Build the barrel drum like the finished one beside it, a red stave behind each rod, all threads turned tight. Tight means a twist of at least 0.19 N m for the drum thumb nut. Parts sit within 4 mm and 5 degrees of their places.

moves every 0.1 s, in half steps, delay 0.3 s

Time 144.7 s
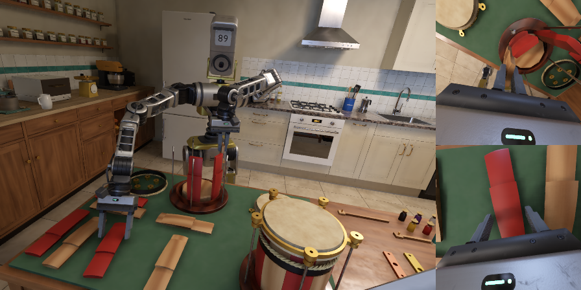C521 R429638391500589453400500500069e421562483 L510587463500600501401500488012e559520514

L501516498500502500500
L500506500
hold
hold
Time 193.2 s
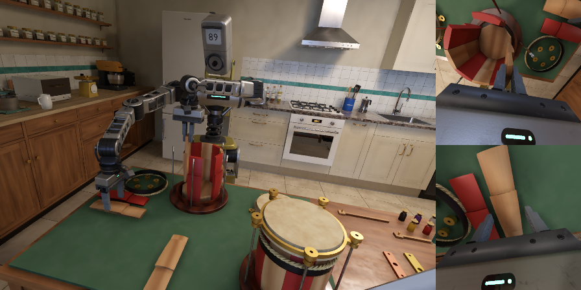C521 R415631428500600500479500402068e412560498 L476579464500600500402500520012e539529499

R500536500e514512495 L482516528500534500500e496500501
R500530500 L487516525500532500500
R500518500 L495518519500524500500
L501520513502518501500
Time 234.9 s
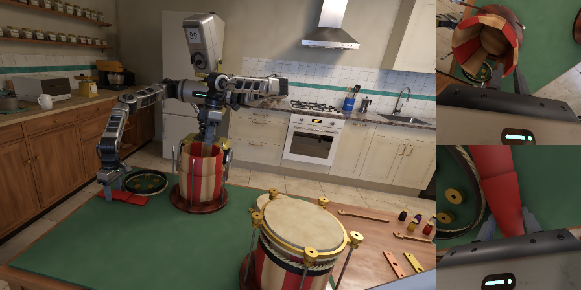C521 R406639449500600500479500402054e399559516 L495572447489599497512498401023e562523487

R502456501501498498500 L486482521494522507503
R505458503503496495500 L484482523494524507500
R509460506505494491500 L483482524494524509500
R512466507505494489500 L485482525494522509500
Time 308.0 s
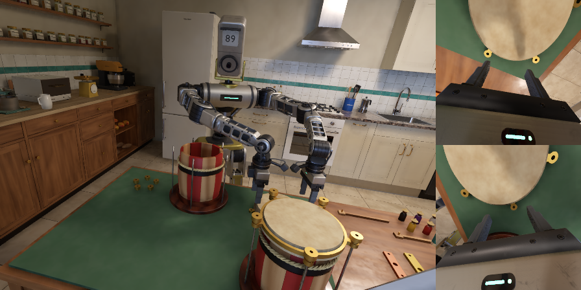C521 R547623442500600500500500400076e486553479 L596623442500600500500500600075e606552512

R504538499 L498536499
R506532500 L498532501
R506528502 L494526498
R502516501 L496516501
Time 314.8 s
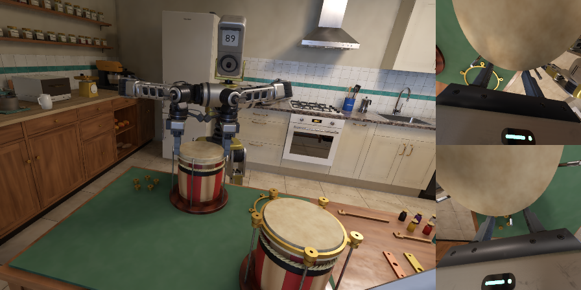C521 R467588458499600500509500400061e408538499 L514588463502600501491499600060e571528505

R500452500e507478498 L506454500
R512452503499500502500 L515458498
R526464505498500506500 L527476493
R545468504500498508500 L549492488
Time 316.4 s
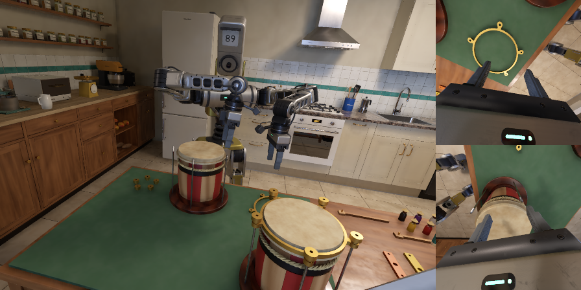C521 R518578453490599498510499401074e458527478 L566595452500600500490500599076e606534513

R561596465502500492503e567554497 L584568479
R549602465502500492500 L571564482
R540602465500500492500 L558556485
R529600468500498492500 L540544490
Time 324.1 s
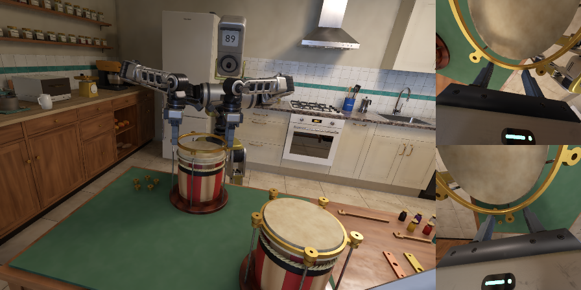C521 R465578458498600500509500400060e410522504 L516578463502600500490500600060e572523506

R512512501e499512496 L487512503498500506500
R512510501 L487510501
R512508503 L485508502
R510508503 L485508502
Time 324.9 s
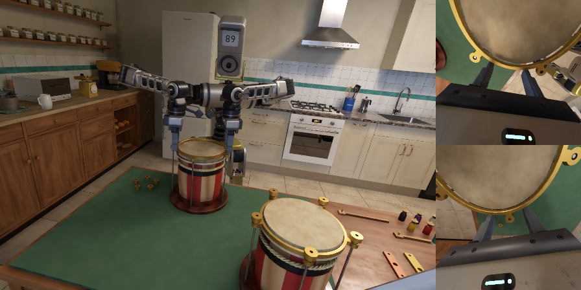C521 R465585458498600500509500400060e409526503 L516585463502600500491500600060e573526505

R512508503 L487508503
R510510503 L485512502
R510510503 L485510502
R512510503 L487510503
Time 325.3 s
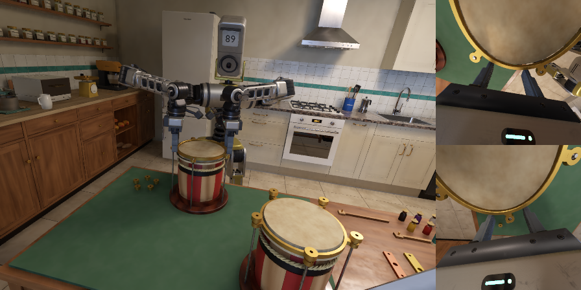C521 R465586458498600500509500400060e409527503 L516586463502600500491500600060e573526505

R512510503 L487510503
R510506503
hold
hold
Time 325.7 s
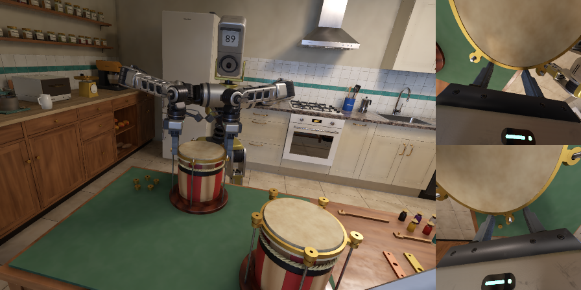C521 R465588458498600499509500400060e409527502 L516588463502600500491500600060e574527505

R504504501 L491502502
R498502501501498496507 L498500501501500504508
R494500500 L501498502
R492492500 L505496503
R496468501 L506490502
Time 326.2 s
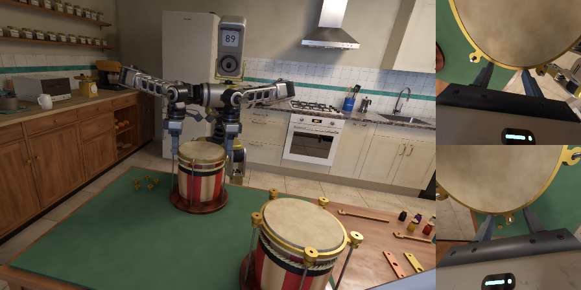C521 R465588458499600500509500400060e408528503 L516588463501600500491500600060e574527505

R496446501500502500500 L504484499e501488502
R489452503500506500500 L502482499e499484504
R478476506500512500493 L500480500
R462512510500514500500 L498480499
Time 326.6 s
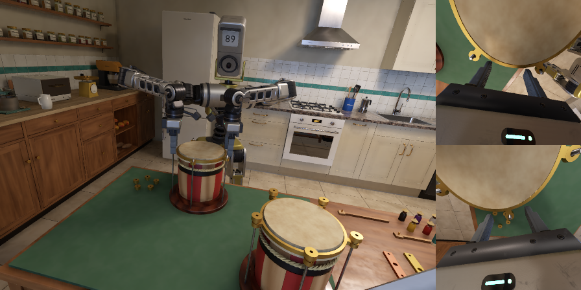C521 R463584458500600500509500400068e407527504 L517587464500600500491500600068e576526505

R450540516500516500492 L500480500
R441570517500516500500 L500484500
R439590519500516500492 L500486500
R441602517500514500500 L500492500
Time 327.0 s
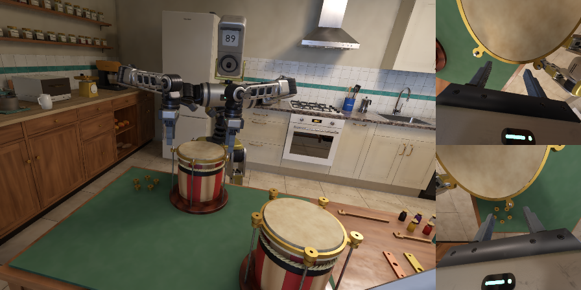C521 R457581460500600500501500400052e402530509 L517582464500600500491500600068e575524506

R446606517500514500497 L500496500
R455602515500514500500
R463594513500512500500
R475574508499510502500
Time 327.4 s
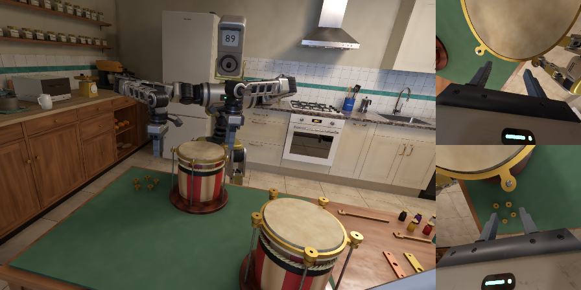C521 R445601463500600500489500401041e396541518 L517580464500600500491500600068e575523506

R486556505499508502500
R494548500e500510494
R498546499500502500500e505512491 Le500502500
R500530500
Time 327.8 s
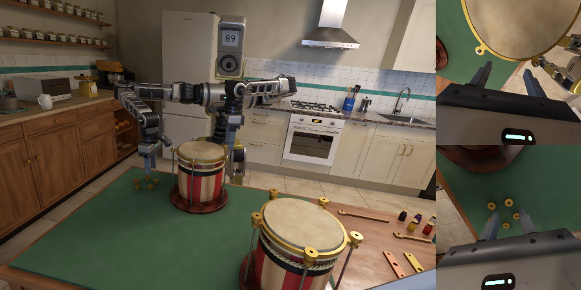C521 R438619466500600500481500402042e394545520 L517580464500600500491500600068e575523506

hold
hold
hold
hold
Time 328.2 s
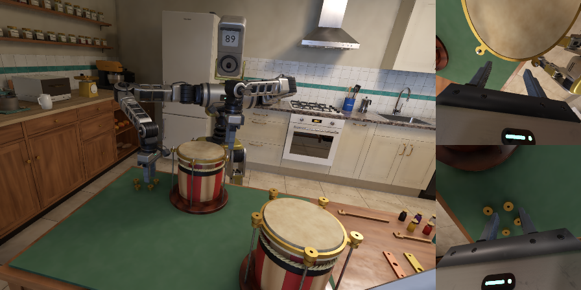C521 R437627466500600500479500402042e395547519 L517580464500600500491500600068e575523506

R501522498
R502542499
R502550501
R500544500
R500526500
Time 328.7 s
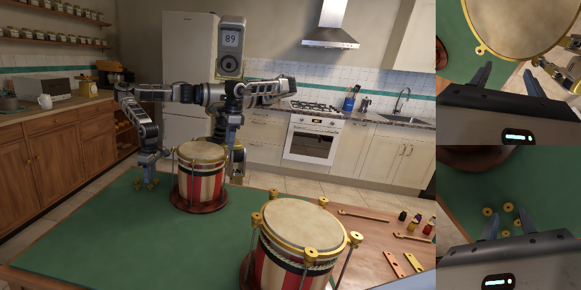C521 R437630466500600500480500402042e396547517 L517580464500600500491500600068e575523506

R500510500
hold
R500500500500500500460
R500498500500500500460
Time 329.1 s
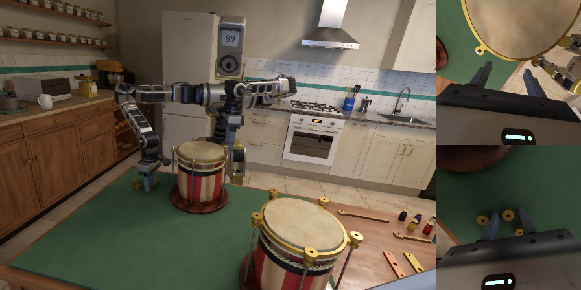C521 R438637465500600500479500402042e397548514 L517580464500600500491500600068e575523506

R500498500500500500476
hold
hold
hold
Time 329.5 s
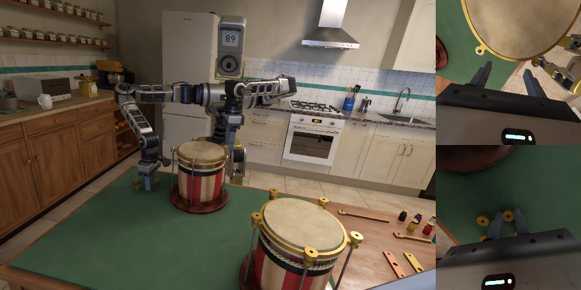C521 R438637466500600500479500402024e397548514 L517580464500600500491500600068e575523506

R500484500 L520496510
R500466500 L538492519
R502456499 L546490521
R503454497500498500500 L540490519e544484512
R505448491499494502500 L535492518e538484512
R506440487499492504500 L535492518e538486514
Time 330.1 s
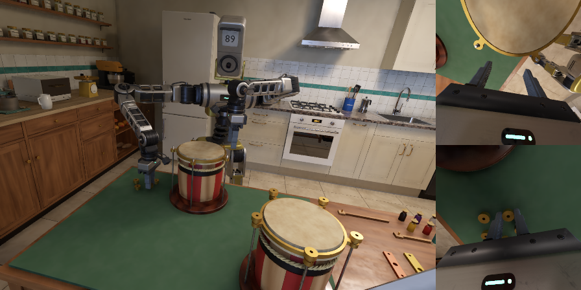C521 R438632465500600500479500402024e396547517 L522579466500600500491500600068e583522508

R508432486499492504500 L537492518
R512428487499490504500 L539492517
R516426488497490505500 L537492518
R520426489497490505500 L537492518
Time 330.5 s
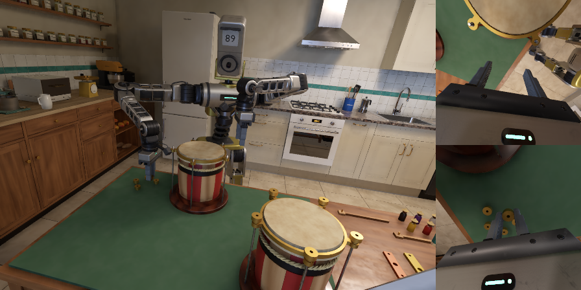C521 R439621463498600499484499401024e395546518 L530577470500600500490500600068e591519511

R521426491499488504500 L537492518
R524426494499488504500 L539492517
R528428495498488506500 L539492517
R532430498498488506500 L538492519
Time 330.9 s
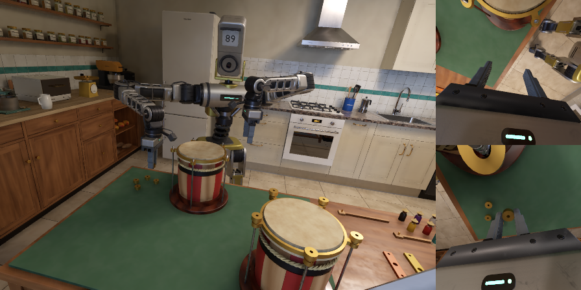C521 R442605461495600497491496400024e397543515 L538575474500600500491500600068e599518514

R535434501501488504500 L537492518e533492523
R538436504499486504500 L537490518e533490525
R542438505499486504500 L537490518
R545440508499486504500 L538492519
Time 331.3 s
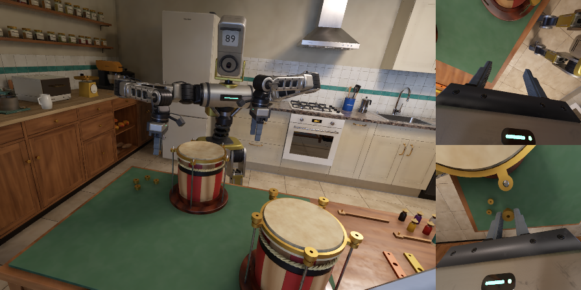C521 R448589461492600495501495400024e400538511 L546574478500600500491500600068e607517519

R550444514501488504500 L538492519
R554448516501486504500 L537492518
R557452519501486502500 L535492518
R561456520501486502500 L537492516
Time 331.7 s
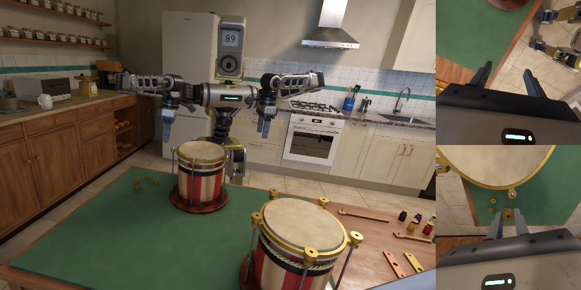C521 R458576462489599493511495401024e405532505 L554572482500600500491500600068e614517524

R562462523501486502500 L537492516
R566468524502484501500e542462474 L537492518
R567472526502484501500 L537492518
R569478529502486501500 L537492518e525498530
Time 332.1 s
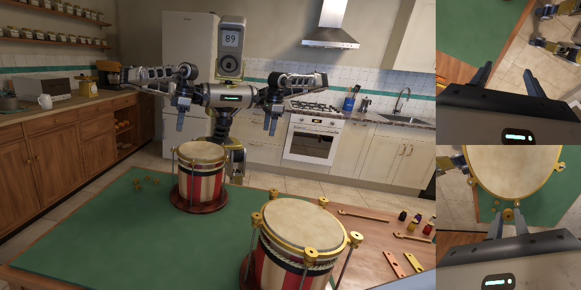C521 R470566467488599493521496402024e413525498 L561570486500600500491500600068e620518530

R571486529502486499500 L537492516e525498531
R571492529502484499500 L537492518
R571498527505482497500 L537492518
R573506528505482497500 L538492519
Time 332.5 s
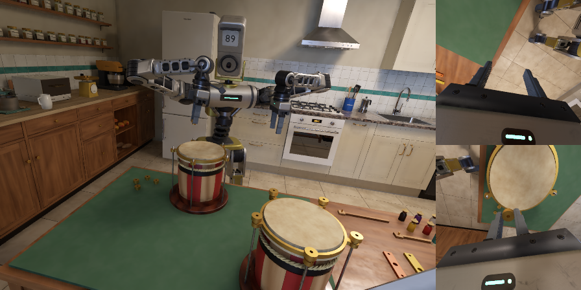C521 R484561473487599493532497405024e423518493 L569568490500600500491500600068e626518536

R568514523505484495500e549490478 L539492517
R559520518505484495500e542496482 L538492519
R546524512504486493500e529506485 L537492518
R536526505504488493500e520510487 L537492518
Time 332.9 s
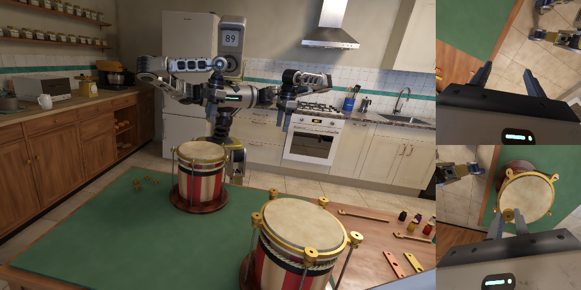C521 R500561479490599494544499410024e435515488 L577567494500600500491500600068e631519543

R525522500504490493500 L537492518
R516522496503492495500 L537492518
R511526490503492495500 L537492516
R507530488503490495500 L537492516
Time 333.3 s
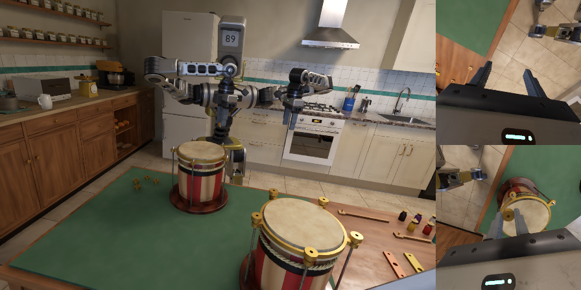C521 R509566482495600497553500415024e440517485 L585565498500600500491500600068e635522550

R505534489503492495500 L537492518
R502532492501496496500 L537492518
R501520496 L535492518
L537492518
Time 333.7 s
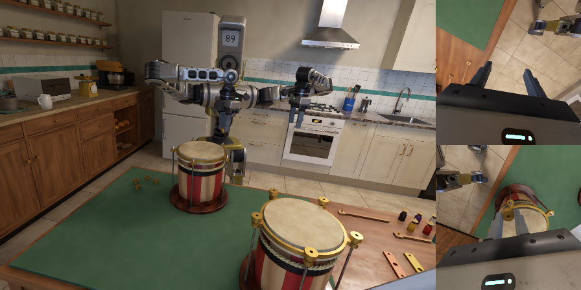C521 R511572480499600500558500419024e440521483 L593563502500600500491500600068e639524557

L540492519e511508536
L540490519
L527494514
hold
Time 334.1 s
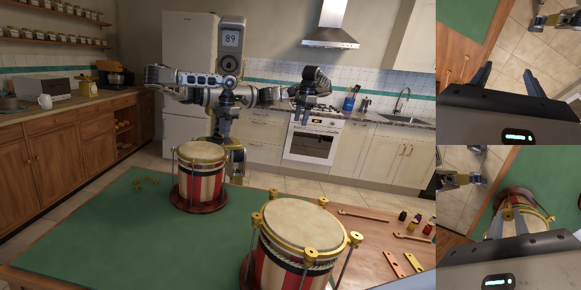C521 R511576479500600500559500419024e439523483 L601561506500600500491500600068e641527564

hold
hold
hold
R498514499
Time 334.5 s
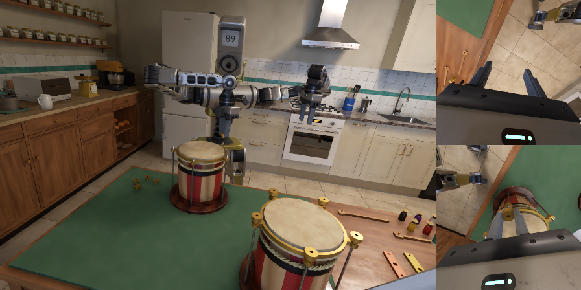C521 R511575479500600500559500419024e439523483 L605560509500600500491500600068e642528567

R498526499
R498528499
R498520499
R500514500
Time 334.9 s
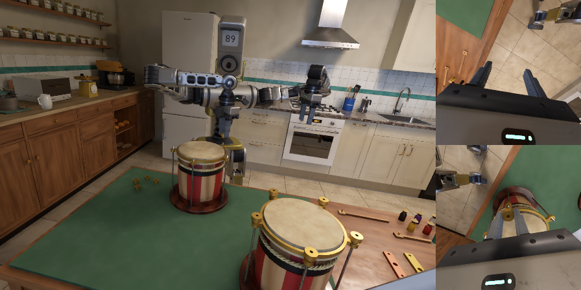C521 R511577479500600500559500419024e439524483 L605560509500600500490500600068e642528567

R500512500
hold
hold
hold
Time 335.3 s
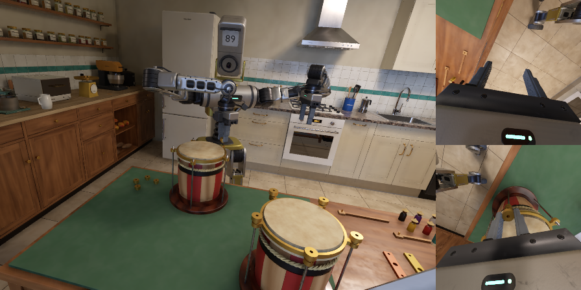C521 R511581479500600500559500419024e439526482 L605560508500600500491500600068e642528566

R500506500
R500512500
hold
R500500500500500500512
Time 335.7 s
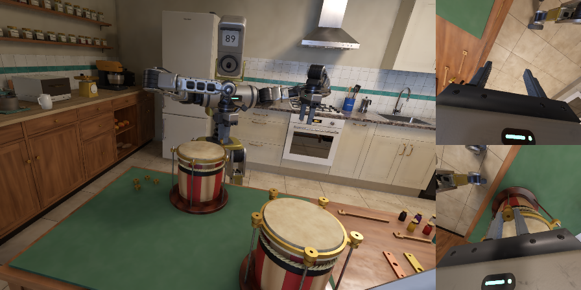C521 R511582479500600500559500419024e439526482 L605560508500600500491500600068e642528566

hold
hold
hold
R500496500500496500500
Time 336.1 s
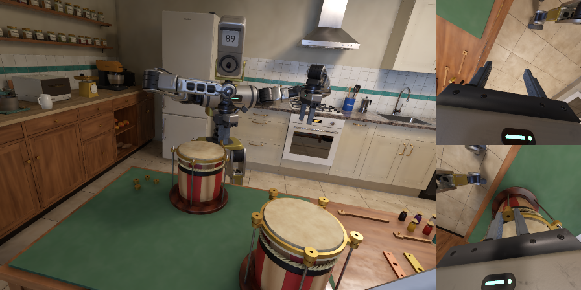C521 R511583479500600500559500419036e439527482 L605560508500600500491500600068e642528566

R500488500500484500500
R500476500500474500500e499488504
R500472500500468500500e499486504
R500472500500464500500e499488504
R500472500500464500500
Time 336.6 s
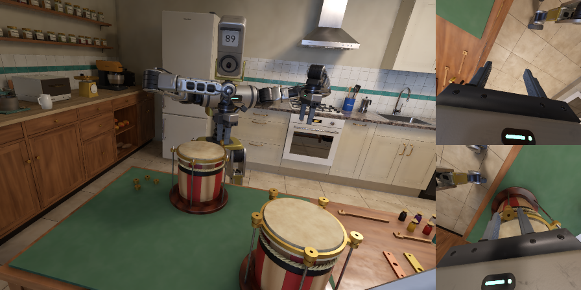C521 R511582479500600500565500424036e439526482 L605560508500600500491500600068e642528566

R500472500500468500500
R500484500500480500500
hold
R500500500
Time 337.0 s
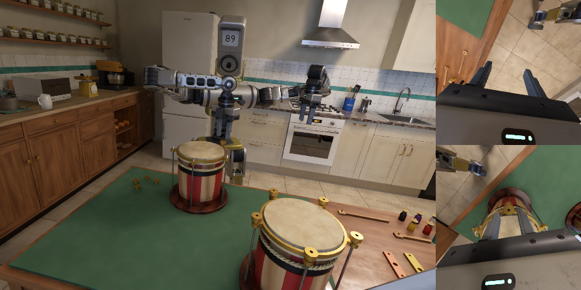C521 R511575479500600500582500443036e439524483 L605561508500600500491500600068e642528567

hold
B500500499
B500500489
B500500472
R498500499 B500500455
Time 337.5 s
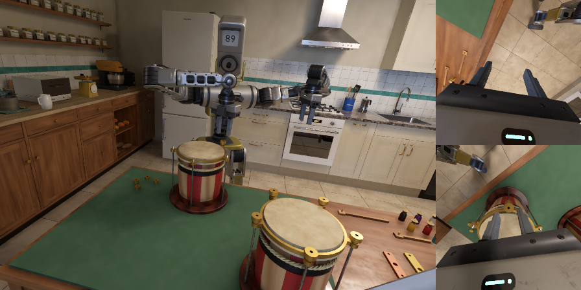C521 R511574479500600500585500447036e439524483 L605560508500600500491500600068e642528566

L497500497 B500500443
L497500497500502500500 B500500440
B500500446
B500500461
